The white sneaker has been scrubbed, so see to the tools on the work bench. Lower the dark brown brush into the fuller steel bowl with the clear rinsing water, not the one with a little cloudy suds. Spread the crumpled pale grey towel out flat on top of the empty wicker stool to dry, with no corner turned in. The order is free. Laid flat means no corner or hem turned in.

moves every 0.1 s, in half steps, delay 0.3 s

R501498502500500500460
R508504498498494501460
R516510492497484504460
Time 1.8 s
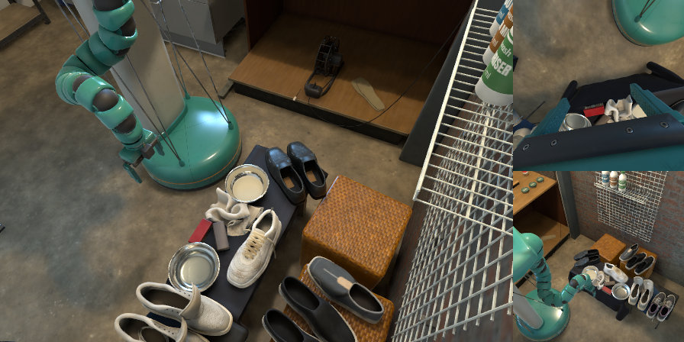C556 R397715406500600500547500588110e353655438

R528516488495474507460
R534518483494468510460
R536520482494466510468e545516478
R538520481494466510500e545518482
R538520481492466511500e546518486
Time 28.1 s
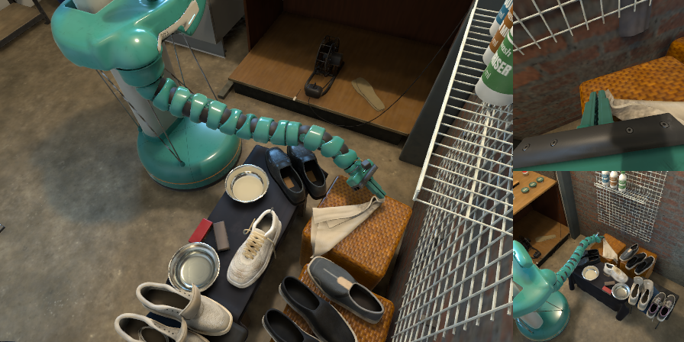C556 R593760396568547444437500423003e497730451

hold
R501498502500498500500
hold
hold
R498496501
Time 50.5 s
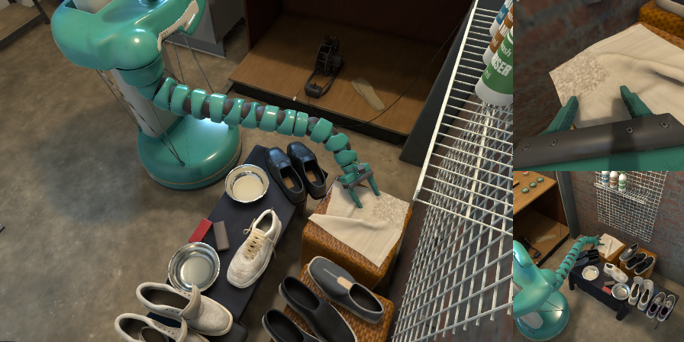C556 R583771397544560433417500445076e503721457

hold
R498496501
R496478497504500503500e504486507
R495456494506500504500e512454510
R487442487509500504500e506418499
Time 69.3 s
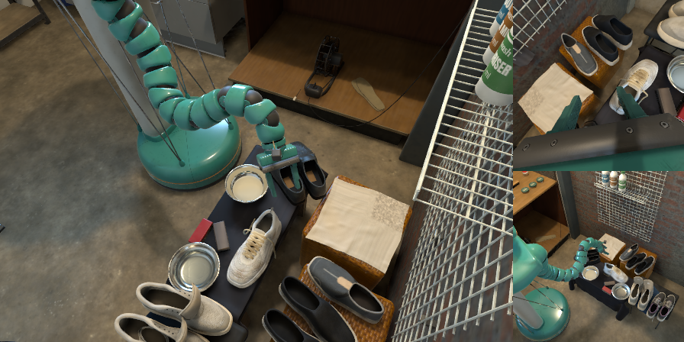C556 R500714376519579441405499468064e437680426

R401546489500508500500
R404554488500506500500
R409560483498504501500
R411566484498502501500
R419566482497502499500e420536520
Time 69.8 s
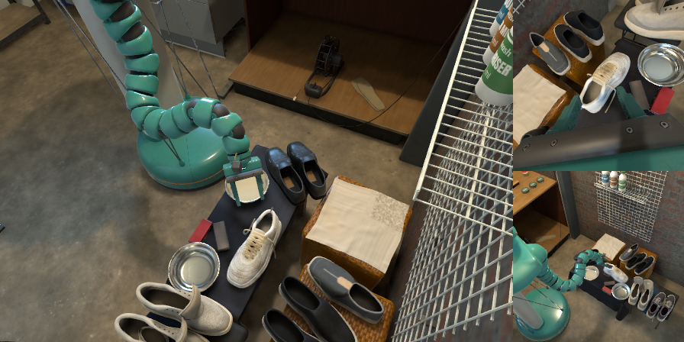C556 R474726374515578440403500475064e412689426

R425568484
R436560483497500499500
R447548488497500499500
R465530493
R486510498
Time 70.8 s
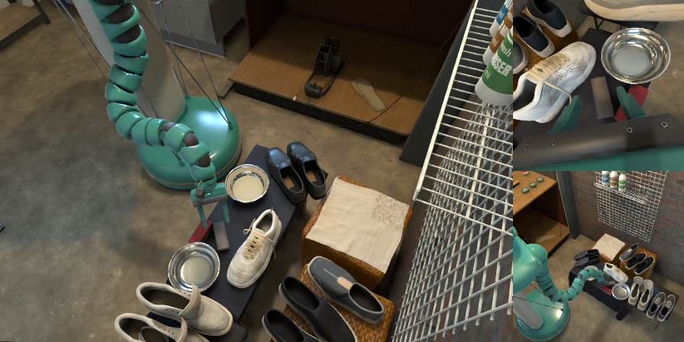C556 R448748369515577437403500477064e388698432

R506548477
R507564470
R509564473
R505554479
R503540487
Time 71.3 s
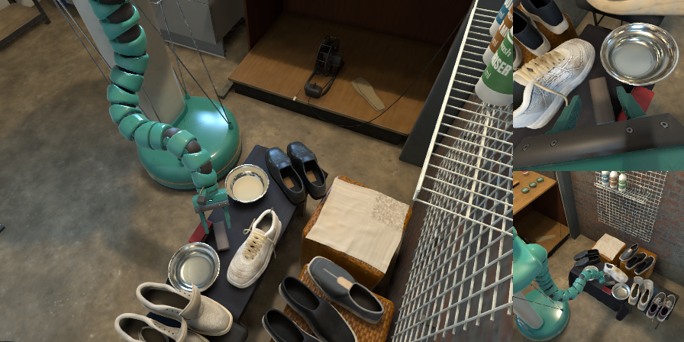C556 R449755365515577438403500477061e390700431

R504518496
hold
R501498502
R500498500500500500493
hold
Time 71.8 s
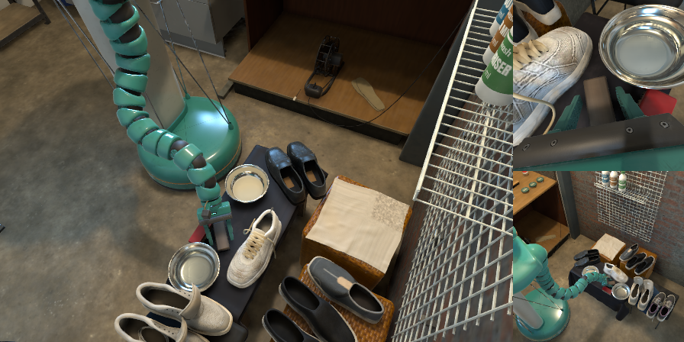C556 R450766361515577438403500477061e395706430

hold
hold
R499498503500500500493
R499498503500500500493
R500498500500500500493
R500498500499500498493
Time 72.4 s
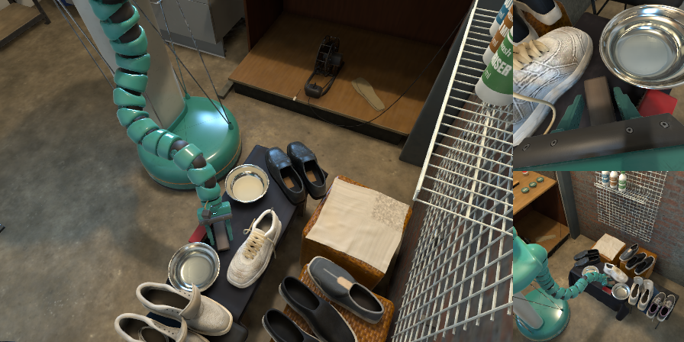C556 R450766361515577438403500477051e395706430

R501498502499500498493
hold
hold
R498498501498500501493
R498498501498500501504
R500498500500500500500
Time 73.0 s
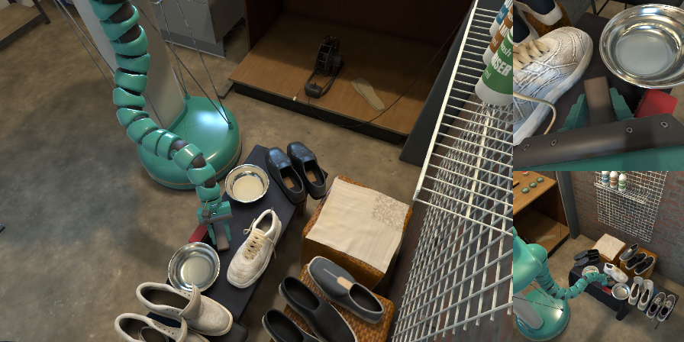C556 R450766361515577438403500477042e394706430

hold
hold
hold
hold
R499472503
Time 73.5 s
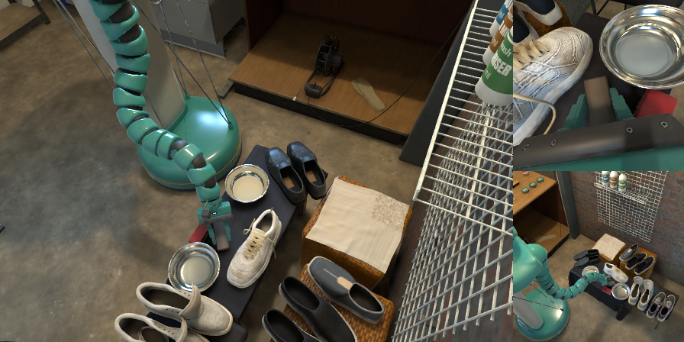C556 R450766361515577437403500477042e395706430

R498444501e492478493
R494426492499500503500e491468487
R489424479498500505500
R472444458496500513500
R461466439494500519500
R452484430493500521500
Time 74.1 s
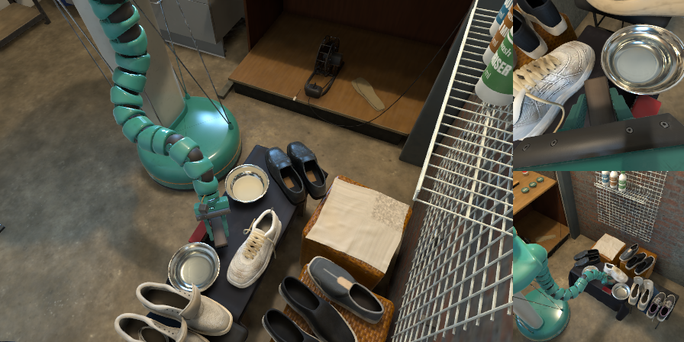C556 R449755360514577437403498477042e393702429

R449494429494500523500
R451496429494500523500e521498476
R453500432493502521500
R466514450493500517500
R475526468495500512500
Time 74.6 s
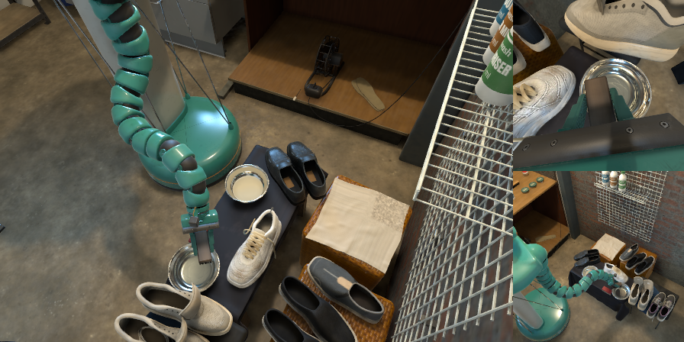C556 R438749343500575434405480477042e394694421

R487532487496500506500
R498528496
R498518501
R499508503
R502504504
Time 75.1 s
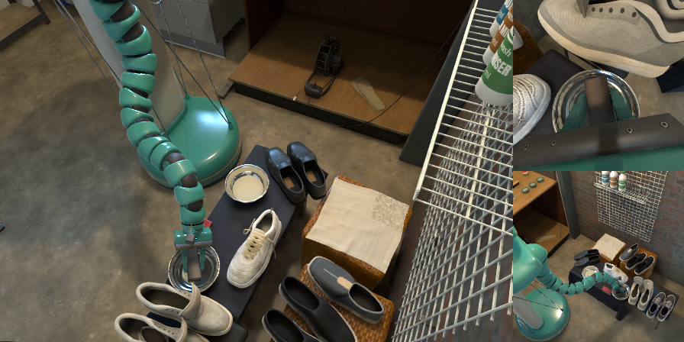C556 R431756333492573432408469478042e399697418

R503504501
R503504501
R501504502
R498506501
R498506501
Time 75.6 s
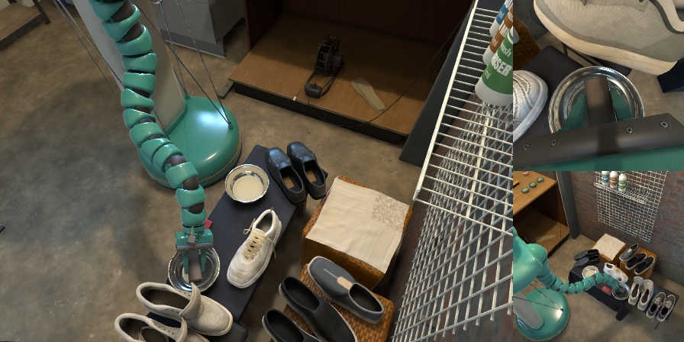C556 R431759333492573432408469478042e401699418

R498504501
R498504501
R499504503
R501504502500500500510
R500502500
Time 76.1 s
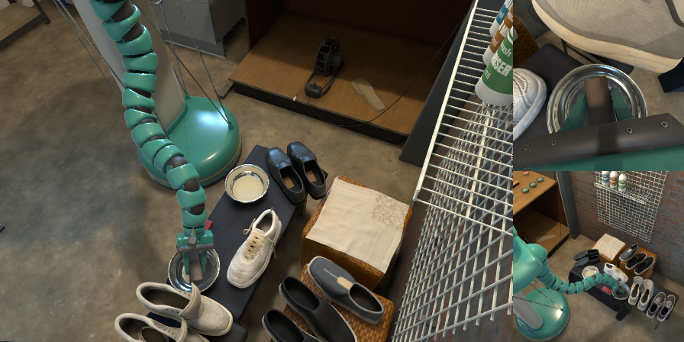C556 R431761333492573432408469478042e401700419

hold
hold
hold
hold
hold
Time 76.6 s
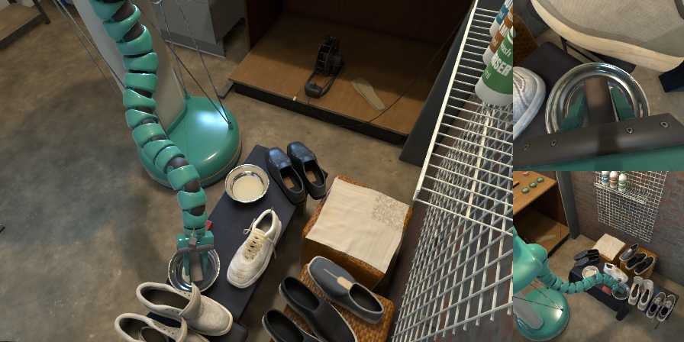C556 R431762333492573432408469478052e402700419

hold
hold
R499490503
R499482503
R499472503
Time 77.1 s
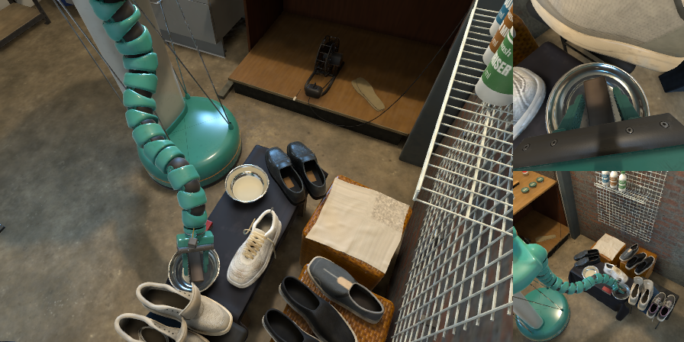C556 R431762333492573432408469478052e402700419

R501462502
R501444506
R503428514502500499519
R504418525502500495500
R507420541504500489500
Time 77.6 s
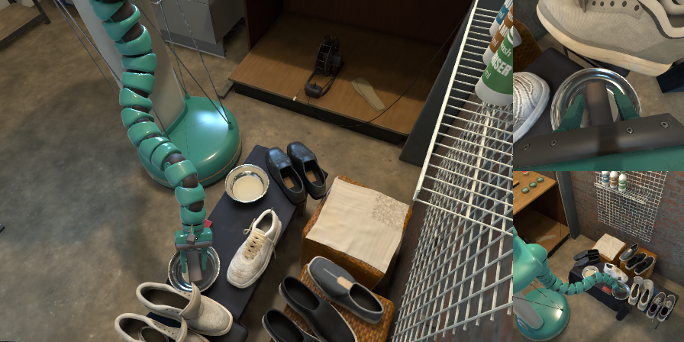C556 R431755334492573432408469478052e400698418

R513424556504500482500
R516430568506500477500e452476515
R517432574509500473500e456486520
R520434575509500473500e465494524
R516446563507500479500e478500522
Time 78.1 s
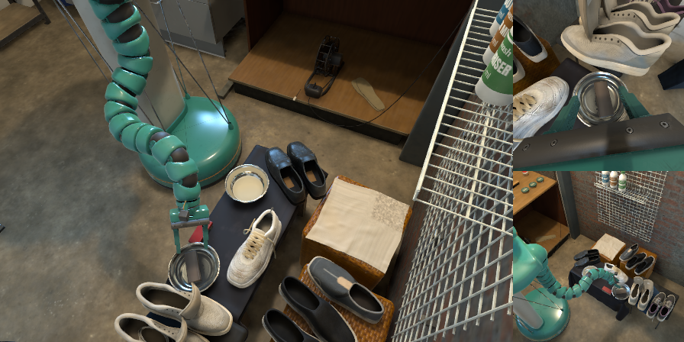C556 R434734344500574433405479477071e389687418

R512462546505500484500e487504518
R508480525504500489500
hold
R501498502
hold
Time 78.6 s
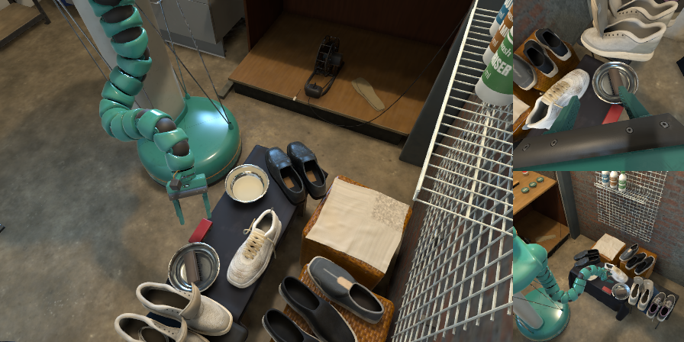C556 R438720360514576436403499477071e381685425

hold
hold
hold
hold
hold
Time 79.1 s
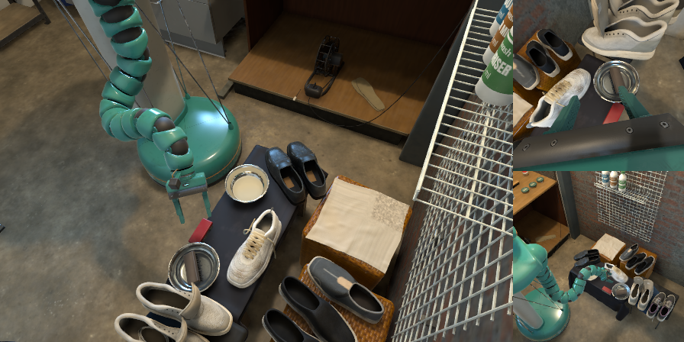C556 R438720360515576437403500477071e381685425

hold
hold
hold
hold
hold
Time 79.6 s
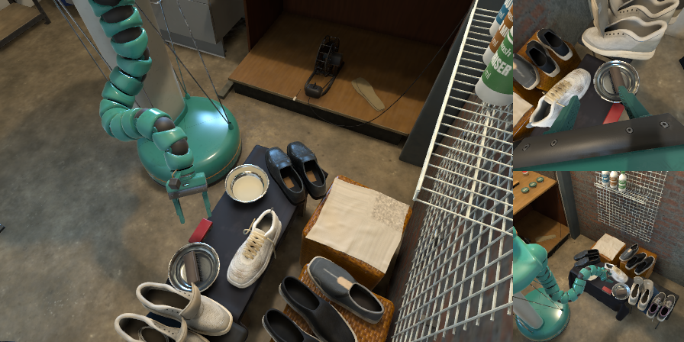C556 R438720360515576437403500477071e381685425

hold
hold
hold
hold
hold
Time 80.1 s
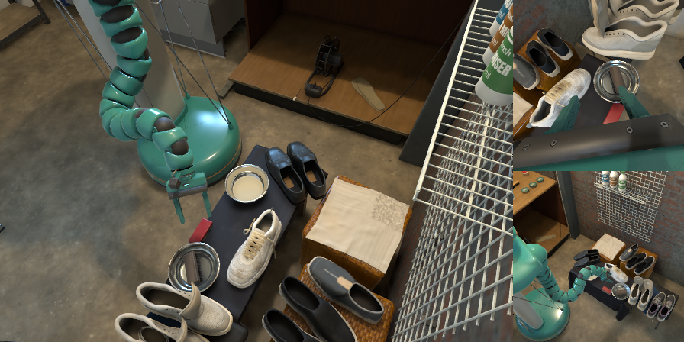C556 R438720360515576437403500477071e381685425

hold
hold
hold
hold
hold
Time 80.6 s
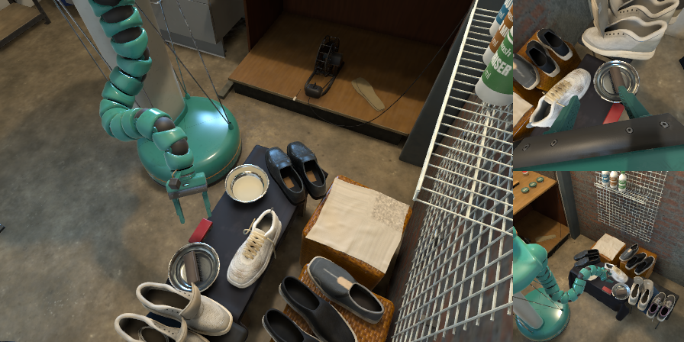C556 R438720360515576437403500477071e381685425

done
